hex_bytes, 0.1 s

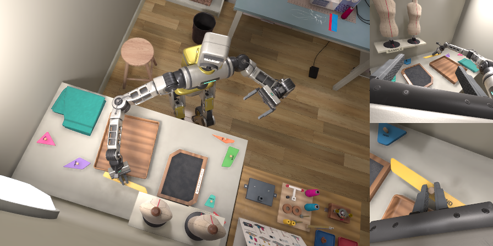R -186 1546 185, 26 77 -58, -91 0 -41, 13. L 458 1147 509, -83 17 -52, -52 6 85, 110. Base. Camera 1648, 10 94 34, 99 -10 0

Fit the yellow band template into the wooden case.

8A27558A47607F88BCFFE800800800800800800000800800800
